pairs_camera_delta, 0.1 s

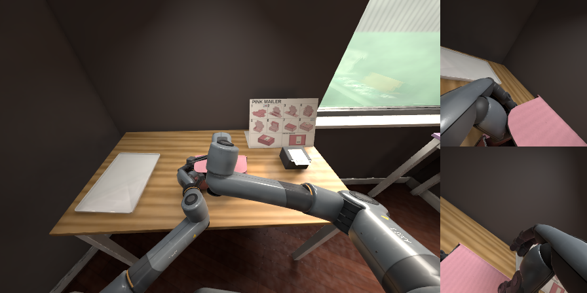R -6 19 584, 2 45 89, 2 -89 45, 60, tips 16 8 124, 27 85 125, 6 85 124, -16 85 121. L -116 92 667, 32 -32 89, 94 23 -26, 0, tips 16 -37 122, 24 -53 124, 6 -54 124, -14 -60 120. Base. Head 6 41. Camera 1428, 0 -75 -66

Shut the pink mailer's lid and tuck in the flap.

R: position x=+1 y=+22 z=+17 rotation rx=+0.0 ry=-0.4 rz=+0.4 grip=+1 thumb thumb_x=+0 thumb_y=+0 thumb_z=+0 index index_x=+0 index_y=+0 index_z=+0 middle middle_x=+0 middle_y=+0 middle_z=+0 ring ring_x=+0 ring_y=+0 ring_z=+0 | L: position x=+0 y=+1 z=+1 rotation rx=-0.3 ry=+0.0 rz=+0.3 thumb thumb_x=+3 thumb_y=-17 thumb_z=-7 index index_x=-1 index_y=+14 index_z=-6 middle middle_x=+0 middle_y=+3 middle_z=-2 ring ring_x=+0 ring_y=+1 ring_z=+0 | base forward=+0 left=+0 turn_left=+0.0 | head pan=+0.0 tilt=+0.1
